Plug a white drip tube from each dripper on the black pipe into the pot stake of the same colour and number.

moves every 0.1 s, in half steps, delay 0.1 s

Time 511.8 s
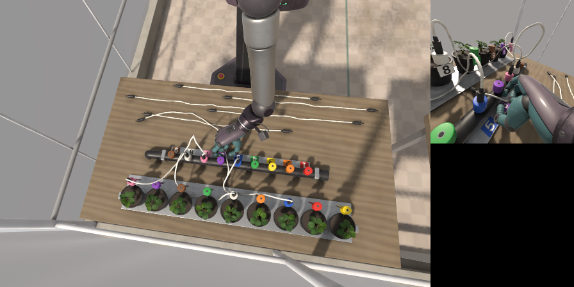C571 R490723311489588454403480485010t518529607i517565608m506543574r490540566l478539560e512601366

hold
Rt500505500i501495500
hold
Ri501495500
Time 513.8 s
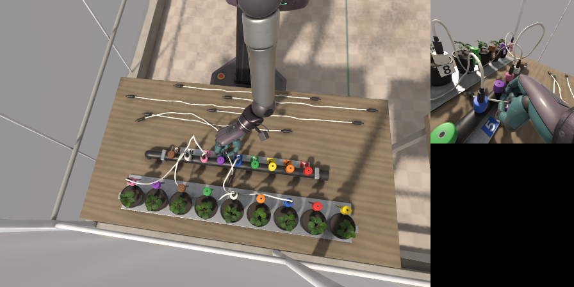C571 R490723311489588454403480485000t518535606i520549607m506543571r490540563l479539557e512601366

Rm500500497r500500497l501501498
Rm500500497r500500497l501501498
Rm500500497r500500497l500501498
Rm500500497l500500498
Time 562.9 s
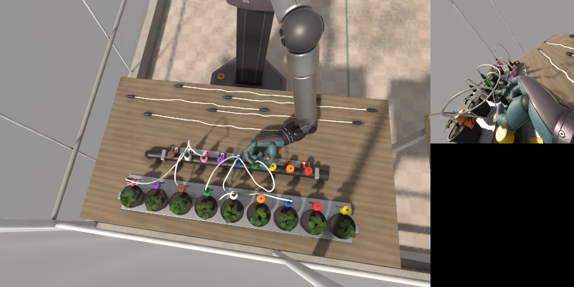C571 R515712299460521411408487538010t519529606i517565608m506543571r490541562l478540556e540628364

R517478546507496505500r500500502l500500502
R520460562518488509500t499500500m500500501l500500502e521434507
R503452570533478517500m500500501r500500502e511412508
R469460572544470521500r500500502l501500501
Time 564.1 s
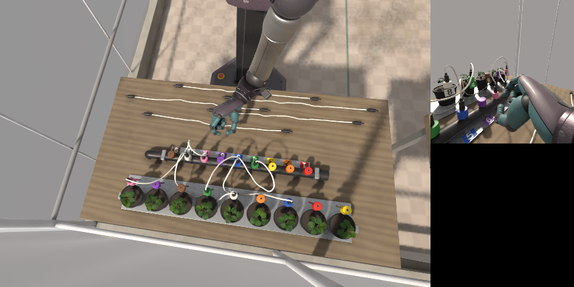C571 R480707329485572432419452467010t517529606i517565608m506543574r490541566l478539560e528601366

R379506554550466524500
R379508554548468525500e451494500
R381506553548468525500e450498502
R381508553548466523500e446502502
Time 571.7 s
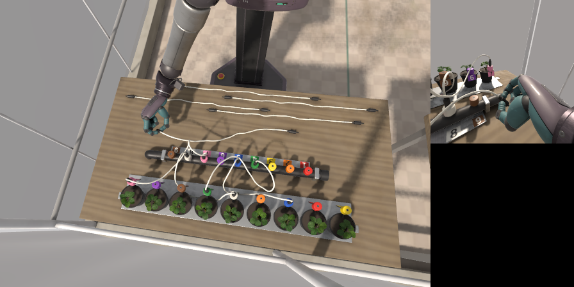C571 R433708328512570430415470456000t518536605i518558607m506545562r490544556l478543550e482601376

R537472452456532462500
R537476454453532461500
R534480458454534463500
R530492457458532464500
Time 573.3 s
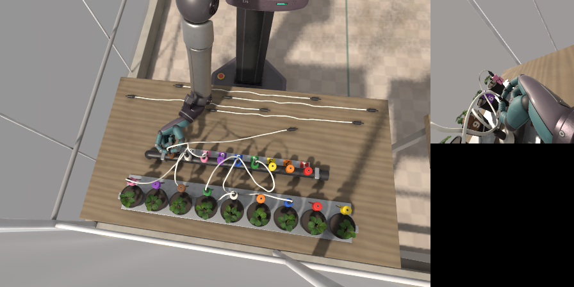C571 R442705309500523403400500500000t517536605i519558607m506545563r490544556l478542550e478611376

hold
hold
hold
hold
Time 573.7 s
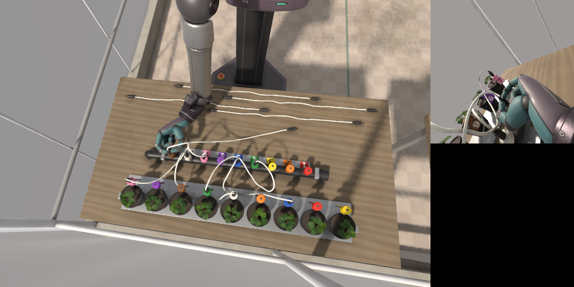C571 R442705309500523403400500500000t517536605i519558607m506545563r490544556l478542550e478611376

hold
hold
hold
hold
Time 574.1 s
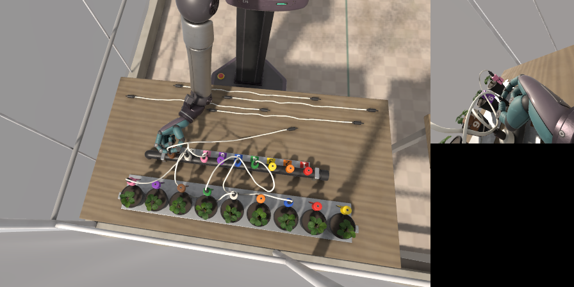C571 R442705309500523403400500500000t517536605i519558607m506545563r490544556l478542550e478611376

hold
hold
hold
hold
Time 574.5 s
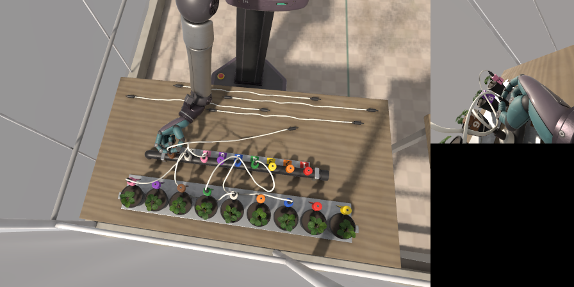C571 R442705309500523403400500500000t517536605i519558607m506545563r490544556l478542550e478611376

hold
hold
hold
hold
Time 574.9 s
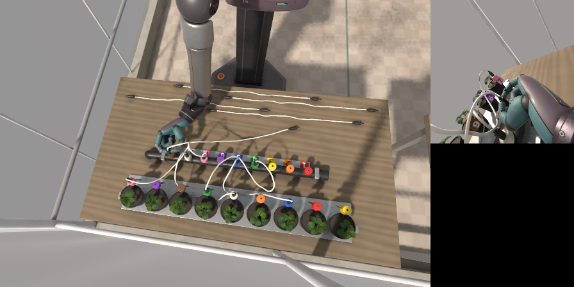C571 R442705309500523403400500500000t517536605i519558607m506545563r490544556l478542550e478611376

hold
hold
hold
hold
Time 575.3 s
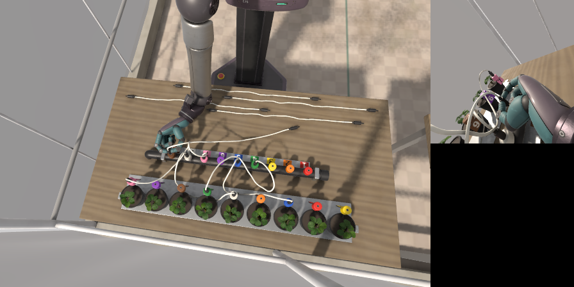C571 R442705309500523403400500500000t517536605i519558607m506545563r490544556l478542550e478611376

hold
hold
hold
hold
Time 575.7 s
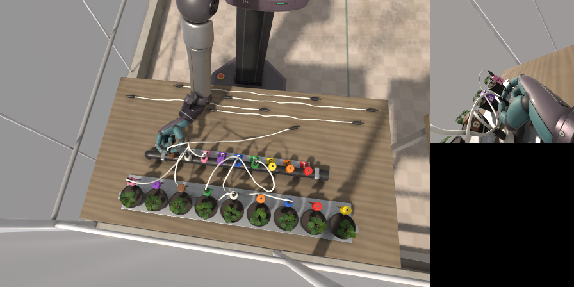C571 R442705309500523403400500500000t517536605i519558607m506545563r490544556l478542550e478611376

hold
hold
hold
hold
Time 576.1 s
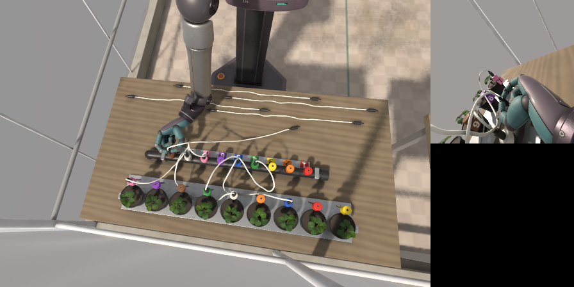C571 R442705309500523403400500500000t517536605i519558607m506545563r490544556l478542550e478611376

hold
hold
R498504502498500498500
R495510505496500499500
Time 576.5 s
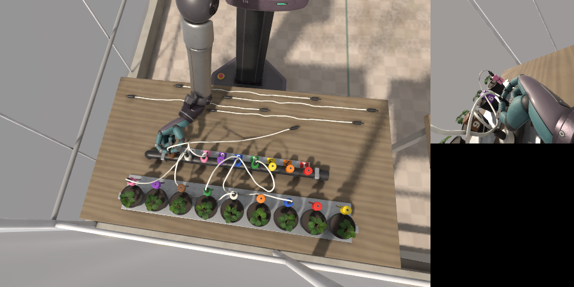C571 R442706309501522403400500499000t517536605i519558607m506545563r490544556l478542550e478611376

R495514505
R497512505
R500510502
R500508502
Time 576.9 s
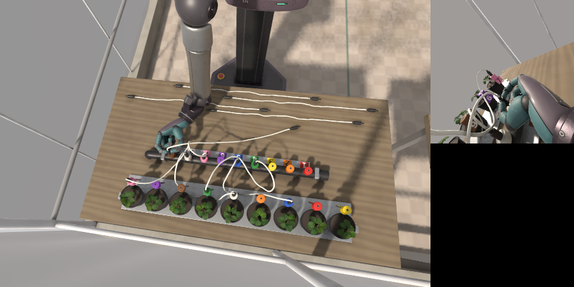C571 R441708309501521402400500499000t517536606i519558607m506545563r490544556l478542550e477614376

R500508502
R503510504t502513494i503485489
R503510504t503516491i504482486
Rt503519489i505480484
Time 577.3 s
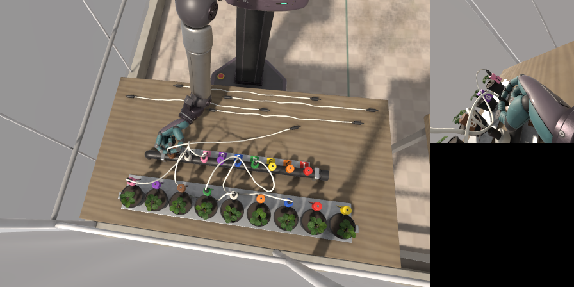C571 R441709309500521402400500500000t518536605i519557607m506545563r490544556l478542550e477615375

Rt503522487i505478481
Rt503524485i506476479
Rt504527482i507474476
hold
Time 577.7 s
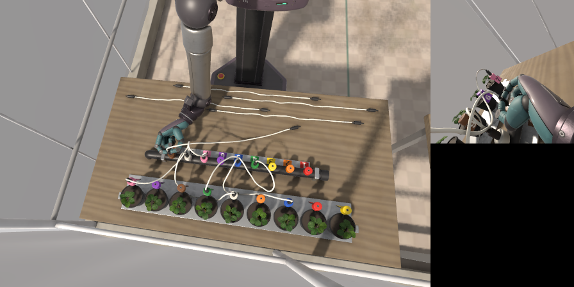C571 R441709309500521402400500500000t519537605i519558607m506545563r490544556l478542550e477616375

R505508503500500502500
R505510503
R507516505501500506500
R507524505501502508500
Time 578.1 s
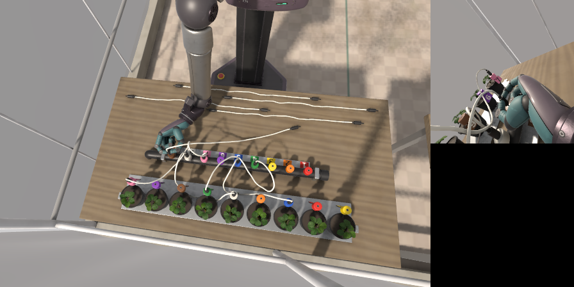C571 R441709309500520402400498500000t519538605i519558607m506545563r490544556l478542550e477617375

R511528504502514510500t502525483i507473475
R511530504503526508500
R512530502503538506500t502526479i506474479
R513532504505544503500
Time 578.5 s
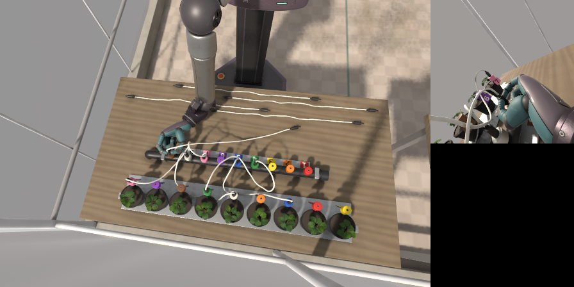C571 R441711309487520403401491512000t522539605i519559607m506545563r490544556l478542550e480620373

R512530502502548500500
R512528502502546498500
R511526502501532496500e522526488
Re517522491
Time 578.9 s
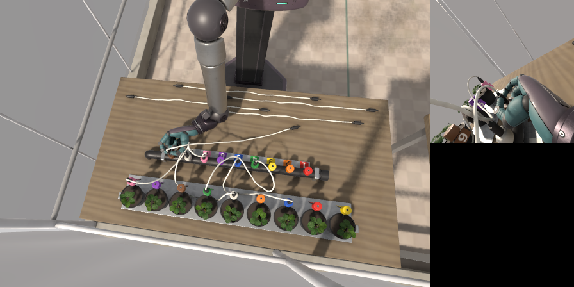C571 R441712309462520410407490537000t524541604i519561607m506545563r490544556l478542550e483624371

Rt498522482
hold
hold
hold
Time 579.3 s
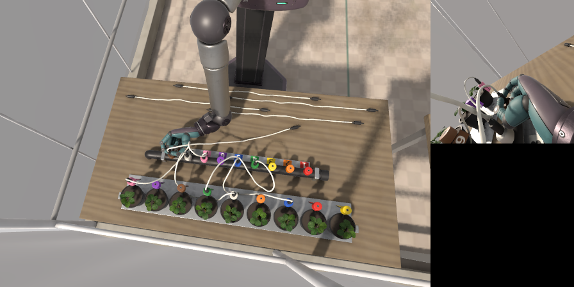C571 R441712309460520411408490539000t524541604i519561607m506545563r490544556l478542550e484625371

hold
hold
hold
R505512503
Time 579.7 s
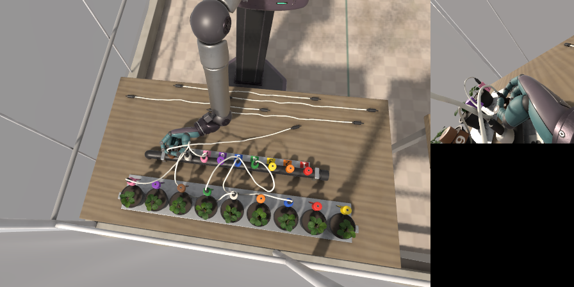C571 R441712309460520411408490539000t524541604i519561607m506545563r490544556l478542550e484625371

R502504502
R502498502
R500494502
R500494502
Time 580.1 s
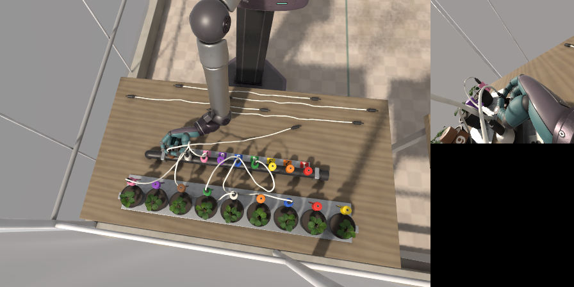C571 R441712309461521411408491538000t523541604i518561607m506545563r490544556l478542550e484623371

hold
hold
Rt500518487i505477485
R500498502t500507496i502491496
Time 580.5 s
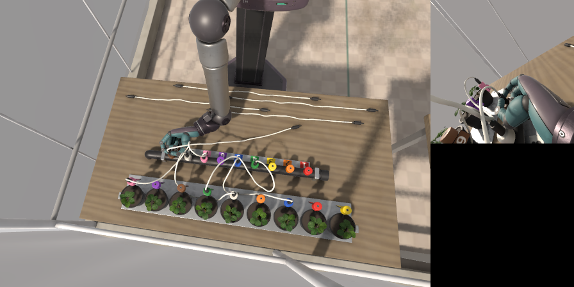C571 R441712309461521411408491538000t522541604i518561607m506545563r490544556l478542550e484623371

Rt500499500i500501500
R500500500t500497500i499503500
Rt500495501i499504499
hold
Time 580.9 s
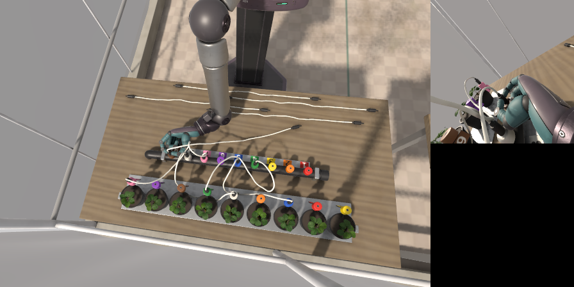C571 R441712309461521410408491538002t522537605i518564607m506545563r490544556l478542550e484623371

Rt500498500i500502500
Rt498496501i500499501m500499505r500499502l500500503
Rt497496501m500498507r500497504l500499503
Rt496496501i500499500m500498508r500498507l501498506
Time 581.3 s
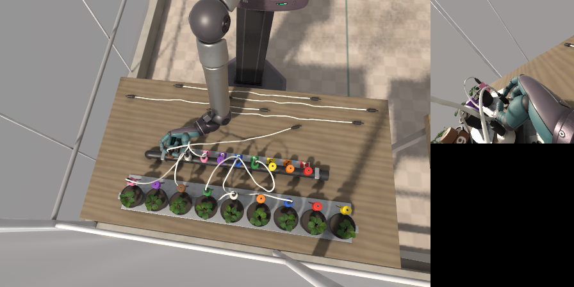C571 R441712309461521411408491538007t520532606i518564608m506543568r490541559l478541553e484623371

Rm500500506r500499504l500499503
Rt498498500r500500502
Rr500500502l500500502
Rt499498500
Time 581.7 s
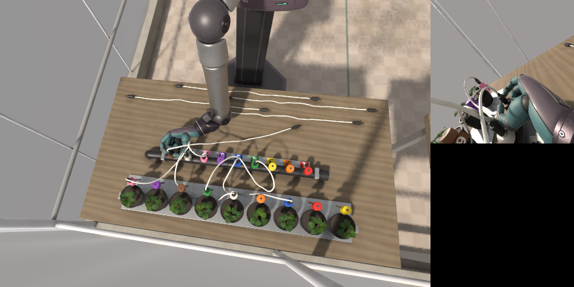C571 R440712309461521411408491538009t518530606i518564607m506544573r490541563l478540557e484623371

Rt499498501r500500502
R500500502l501500501
R506496511r500499501
R513490528l501499501
R522476547505492503500
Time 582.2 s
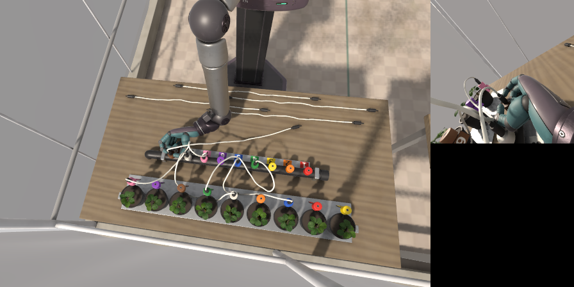C571 R441711311461521410408491538010t517529606i518564607m506544573r490540565l479540558e484622371

R527462558512476510500
R540456561521460515500t501501500
R559464553525448518500m500500501r500500501
R582478542527442520500l500500501
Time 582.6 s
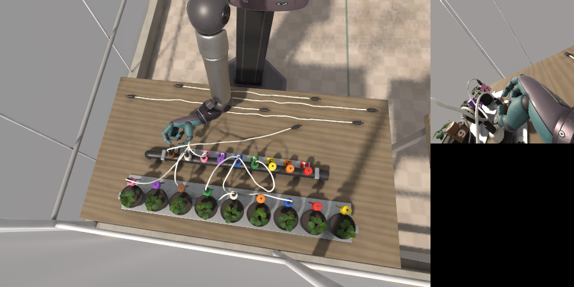C571 R447706319473527407404483523010t518529607i518564607m506544573r490540565l479539559e485612372

R600494531530440522500m500500501
R611504521530440522500
R616508516530440522500t499500500
R618510516529440520500
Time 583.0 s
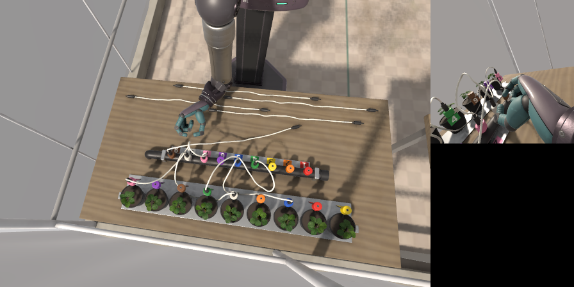C571 R465705324502542409406471484009t518530607i518564607m506544574r490540566l479539560e494608369

R618510516529438520500
R618510516529438520500
R618508514530438522500
R618510514530440522500e582468493
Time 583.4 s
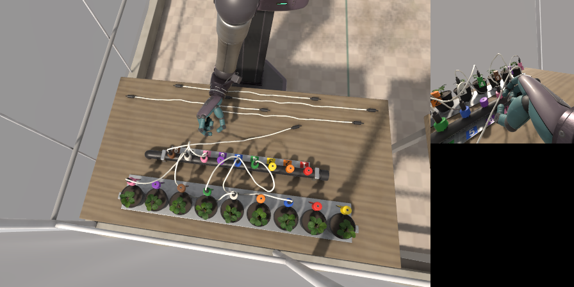C571 R487708327527559424423466446009t517530607i518564607m506544574r490540566l479539560e505604367

R618508514530440522500e585464499
R618510514532438521500e586460505
R618508514532438521500e583456511
R618510514531438519500e583454515
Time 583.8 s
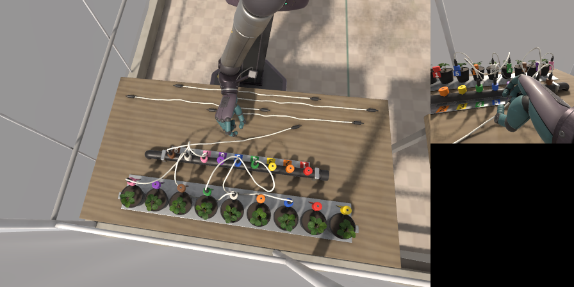C571 R508711330542576450452471417009t517530607i518564607m506544574r490540566l479539560e520597367

R618508514529440520500
R617510512529440520500
R615510512530440522500
R607514511527444520500
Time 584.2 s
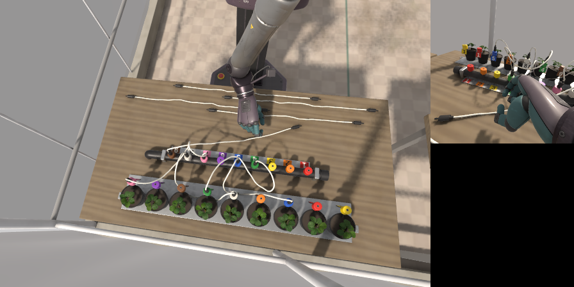C571 R529713334545587481489484402009t517530607i518564607m506544574r490540566l479539560e533590371

R593516512525452516500e553480518
R572522509518464511500
R550528508511476508500
R530526507507486505500
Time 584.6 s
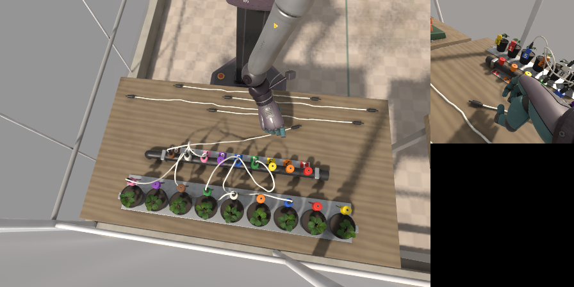C571 R544717336538592505517498402009t517530607i518564607m506544574r490540566l479539560e541588373

R513516506
hold
hold
hold
